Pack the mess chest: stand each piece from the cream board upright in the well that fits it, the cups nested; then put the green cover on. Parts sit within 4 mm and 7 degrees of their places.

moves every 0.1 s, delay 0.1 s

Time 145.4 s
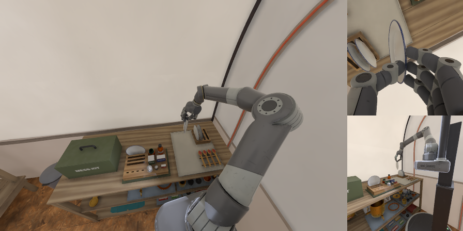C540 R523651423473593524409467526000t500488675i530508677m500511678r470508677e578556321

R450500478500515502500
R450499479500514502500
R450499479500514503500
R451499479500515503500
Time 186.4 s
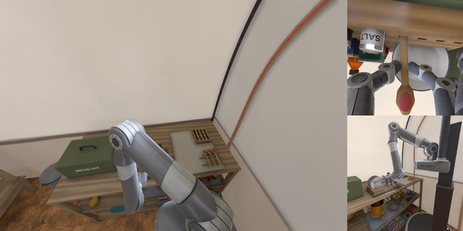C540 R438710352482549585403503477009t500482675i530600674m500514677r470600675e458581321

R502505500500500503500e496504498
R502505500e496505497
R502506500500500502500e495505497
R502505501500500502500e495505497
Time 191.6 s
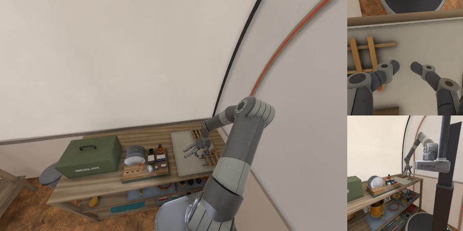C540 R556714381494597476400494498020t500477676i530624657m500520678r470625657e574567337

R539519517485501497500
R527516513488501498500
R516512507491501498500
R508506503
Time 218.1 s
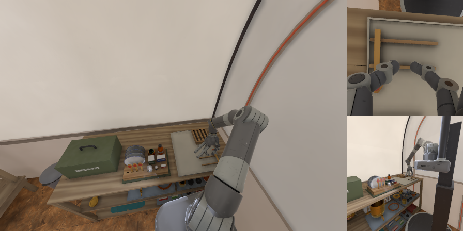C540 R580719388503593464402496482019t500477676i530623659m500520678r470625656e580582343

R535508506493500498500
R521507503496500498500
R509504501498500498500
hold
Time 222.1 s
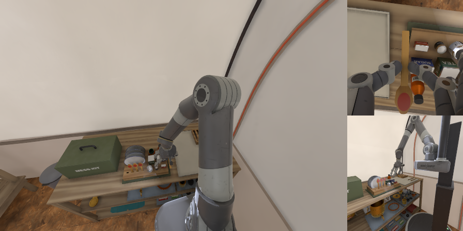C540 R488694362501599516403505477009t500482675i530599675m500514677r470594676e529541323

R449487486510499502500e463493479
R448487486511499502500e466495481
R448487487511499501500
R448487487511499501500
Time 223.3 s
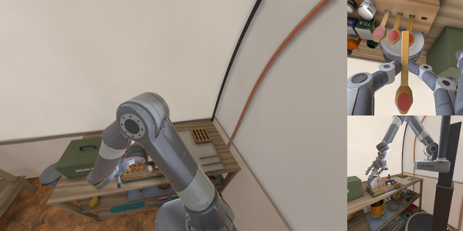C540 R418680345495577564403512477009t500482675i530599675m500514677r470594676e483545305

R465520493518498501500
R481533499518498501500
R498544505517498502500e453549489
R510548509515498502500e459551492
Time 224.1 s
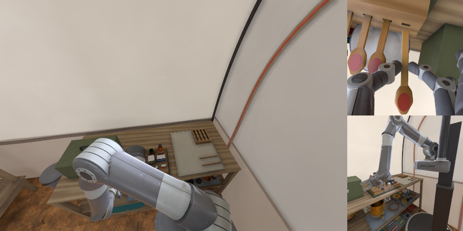C540 R409705346490546588403517480009t500482675i530599675m500514677r470594676e447579295

R502501501
hold
hold
R501500500500499499500
R501502501500498500500
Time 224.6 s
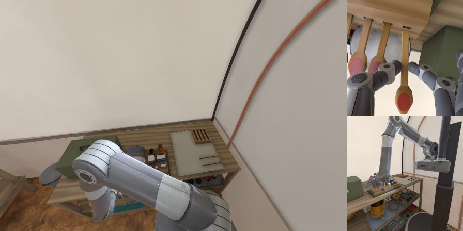C540 R409706346490545589403517480009t500482675i530599675m500514677r470594676e446581295

R500504501500498501500
R501505501500498502500
R501505500
R502505500499500502500
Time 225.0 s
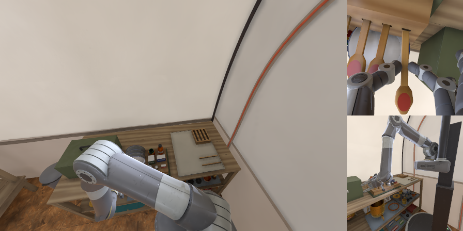C540 R409707346487545588404516477009t500482675i530599675m500514677r470594676e446582295

R502505501499500503500
R502505501500500503500
R502505500500500503500
R502505500500500503500
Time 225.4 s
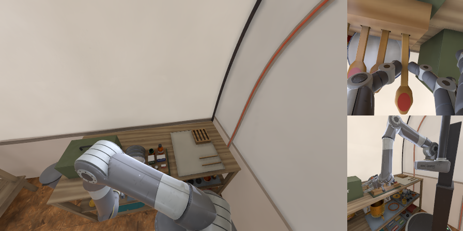C540 R410709347485545588403512477009t500482675i530599675m500514677r470594676e445583296

R504505501500500503500
R503505501500500503500
R502505500500500503500
R501505500500500502500
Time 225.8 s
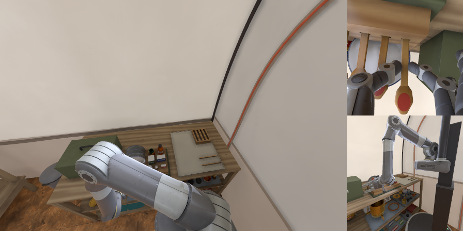C540 R411712347483544588403507477009t500482675i530599675m500514677r470594676e444585296

R501506500500500502500
R501506500499500502500
R501505500499500502500
R502505500500500502500
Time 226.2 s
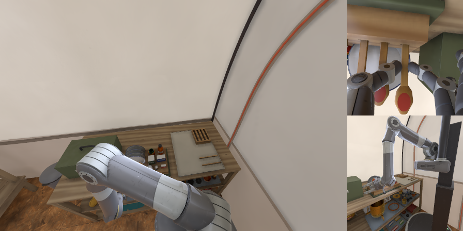C540 R411715347481544588403504477009t500482675i530599675m500514677r470594676e444588297

R502505500
R501506500500499502500
R501505501
R501502501500500501500
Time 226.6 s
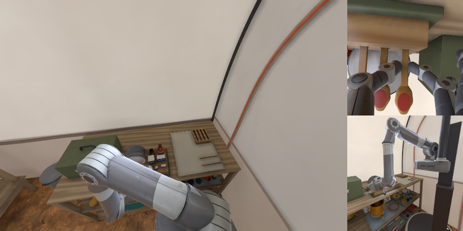C540 R412717347480544588403501477009t500482675i530599675m500514677r470594676e443590297

R500500500
hold
hold
Rt500506498i500499500m500490496
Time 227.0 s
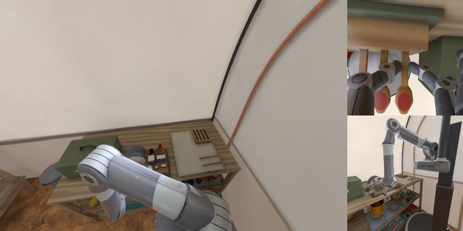C540 R412718347479543588403500477009t500482675i530599675m500514677r470594676e443591297

Rt500501499i500499500m500497499
R499500500500501501500t500499500i500501500m500501500
R498500500t500498500i500501500m500502500
R498500500500500500500t500497500m500503500
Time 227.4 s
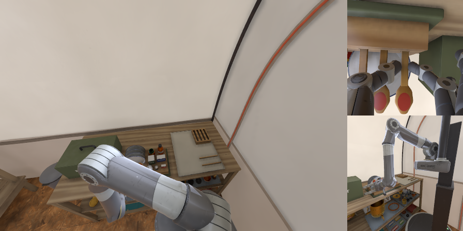C540 R412718347480543588403500478011t500481675i530599675m500515678r470594676e443591297

R500497497
R505482486i500501499m500502500r500502499
R510468476i500513492m500503500r500516492
R508467477t500499501i500515491r500520489
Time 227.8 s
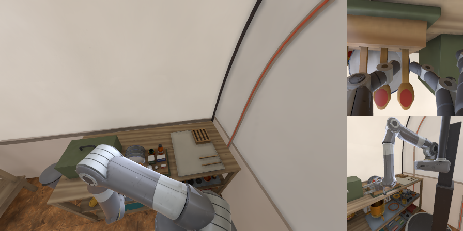C540 R412714344480543588403500477016t500479675i530599675m500518678r470595676e444588295

R501471485499502501500t500499501i500516490
R493469487499503503500t500499501i500511491r500514490
R489464486499504505500i500509492r500511492
R491469488499504504500i500509492r500509493
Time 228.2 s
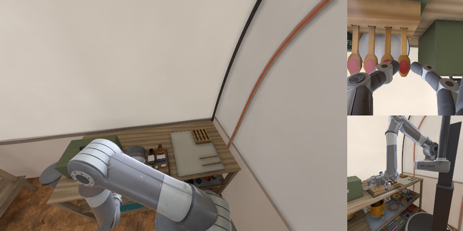C540 R413700336480544587402497479020t500477676i530616664m500520678r470615664e449575291

R494479493499503503500i500508493r500505496
R496490498
R498496499i500505496
Ri500505496
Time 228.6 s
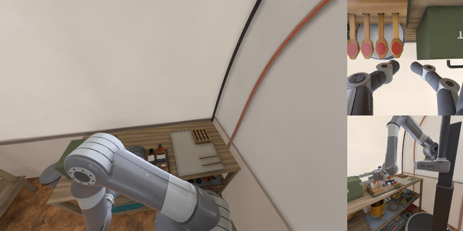C540 R410691332481545587402492483020t500477676i530621661m500521678r470624657e453567289

hold
Ri500501499
Ri500501499
Rt500499500m500501501
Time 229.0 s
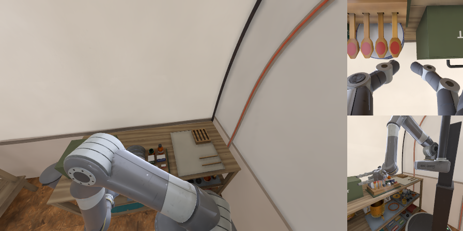C540 R410690332481545588402492483020t500477676i530624658m500521678r470625657e453567289

Rt500490504i500497503m500510504r500495504
Rt500469507i500490508m500529506r500487510
Rt500443503i500480514m500552503r500476516
Rt500441497i500474515m500547500r500475515
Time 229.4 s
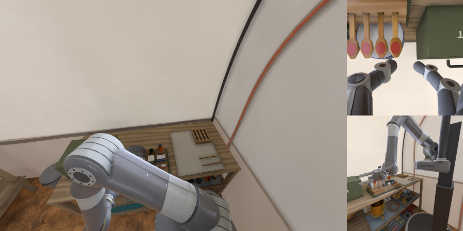C540 R410690332481544588402492483041t500468680i530619662m500532682r470619662e453567289

Rt500459494i500481509m500536495r500479511
Ri500490504m500523494
Rt500488496i500496501m500514496
hold
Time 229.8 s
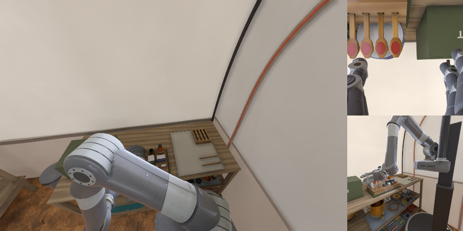C540 R410690332481544588402492483147t500413678i530592678m500583680r470593677e453567289

R500499500500501501500t500501498i500494500m500497499r500495500
R497493501498503504500t500512500i500487500m500489500r500487501
R494488501497505507500m500489499r500488500
R487487503496507510500t500509499i500489500m500490500r500489500
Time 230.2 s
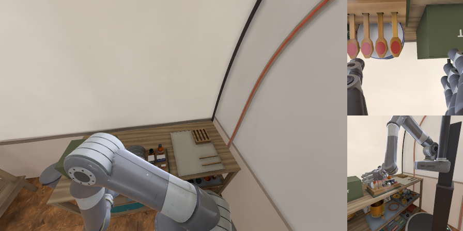C540 R409689333482545587402490485148t500413677i530584679m500584679r470585678e454566290

R480489504495509513500t500508499i500489500m500489500r500489500
R477491505495511514500t500507499i500489500m500488500r500489500e503501512
R476492506495511514500t500507500i500489500m500489500r500489500
R474493508495510514500t500507500i500489500m500489500r500489500
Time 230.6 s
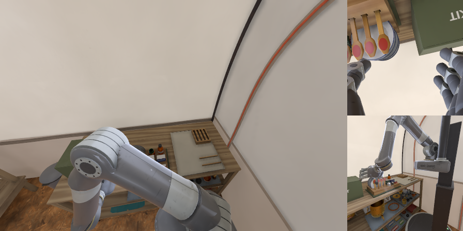C540 R402684334485548586404471500123t500424676i530570678m500569678r470570678e456565293

R473492510495509514500t500508500i500489500m500489500r500489500
R472492512495509514500t500509500i500489500m500489500r500489500
R471492514495510514500t500509500i500489500m500489500r500489500
R470492516494510514500t500510500i500489500m500488500r500488500
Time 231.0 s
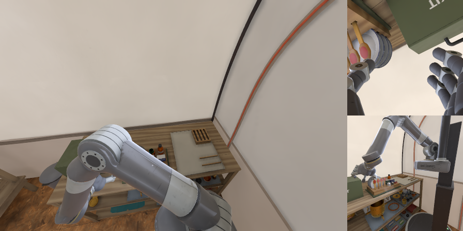C540 R390681338488552585414453517101t500432676i530557678m500556678r470557678e456567298

R469491517494510514500t500510500i500488500m500488500r500488500
R469491519495509514500t500511500i500488500m500488500r500488500
R468491519495509514500t500510500i500488500m500488500r500488500
R468491520495510514500t500510500i500488500m500488500r500488500
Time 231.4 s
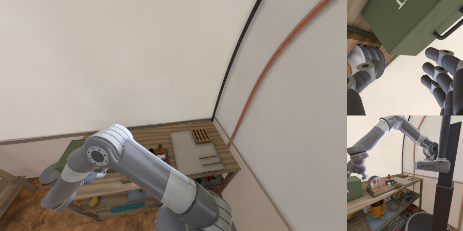C540 R376678345490557582429438535076t500443676i530543678m500542678r470543678e454571302

R468492521495510515500t500511500i500487500m500487500r500487500
R467493521495509515500t500512500i500488500m500489500r500488500
R466492521495509514500t500512500i500494500m500494500r500494500e492523510
R465494521495509514500t500512500i500496500m500496500r500496500
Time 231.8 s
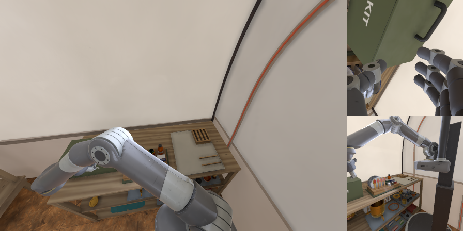C540 R361674354490561578451429550050t500455676i530528679m500528678r470528678e451579306

R465497522496509514500t500513500
R466502521496508513500t500513500
R467506519496508512500t500503498i500497499m500498499r500497499
R473508518497506510500t500504500i500499500m500500499r500499500
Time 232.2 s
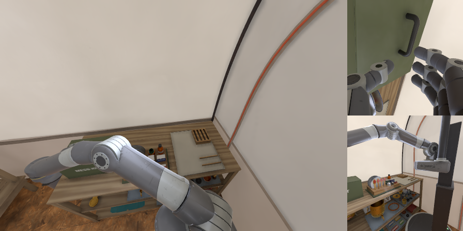C540 R346673363489565575474426561032t500469677i530524678m500524678r470524678e446593308

R481510516498504508500t500503500
R490508511499502506500t500504500m500501500
R496505505500501503500
hold
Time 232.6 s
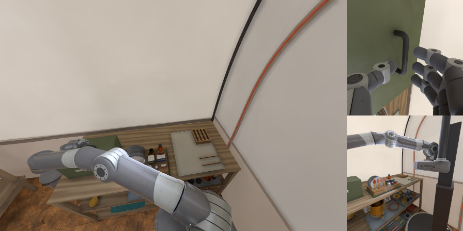C540 R338677370488567573488426566028t500473676i530523678m500524678r470523678e441607306

hold
R500500500
hold
hold
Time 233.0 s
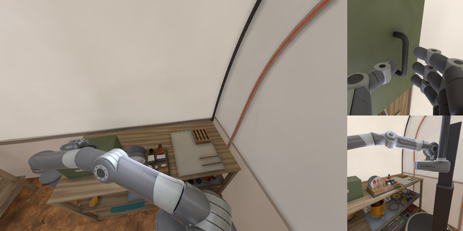C540 R337677371487567573489426566027t500474676i530523678m500524678r470523678e441608306

R498506507
R497512515500499500500
R497516517
R497512514t500504500i500495500m500497501r500495500
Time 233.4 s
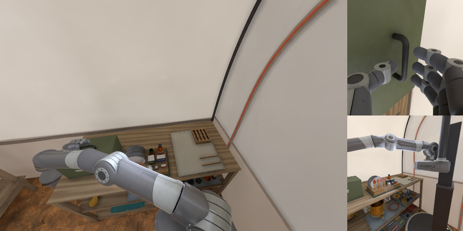C540 R336681375487567573488426566027t500474676i530523678m500524678r470523678e440613305

R498507508t500505500i500494500m500496501r500494500
R499503504t500505500i500494500m500495500r500494500
Rt500505500i500494500m500494500r500494500
R500500500t500505500i500494500m500494500r500494500
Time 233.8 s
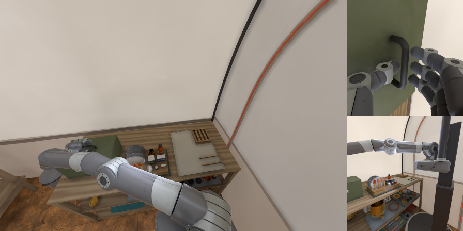C540 R335684378487567573488426566018t500478676i530518678m500520678r470518678e439621304

Rt500505500i500494500m500494500r500494500
Rt500499500i500494500m500494500r500494500
Rt500499500i500499499m500494500r500499499
Rt500506498i500496498m500498499r500496498
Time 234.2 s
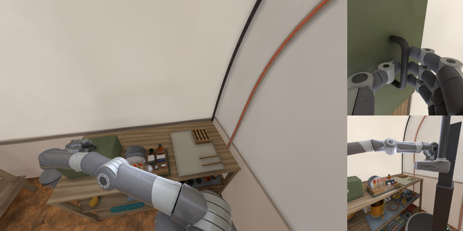C540 R335684378487567573488426566011t500480676i530513679m500514679r470513679e439621304

Rt500515494i500493497m500495497r500493497
Rt500522490i500489495m500491495r500489495
Rt500523490i500487495m500489495r500488495
Rr500488495
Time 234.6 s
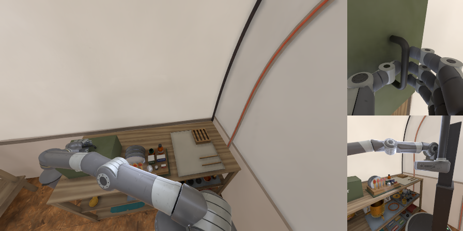C540 R335684378487567573488426566007t500482675i530513678m500513678r470512678e439622304

R500497499
R501489499t500521491
R502478499
R505463501
R509451501
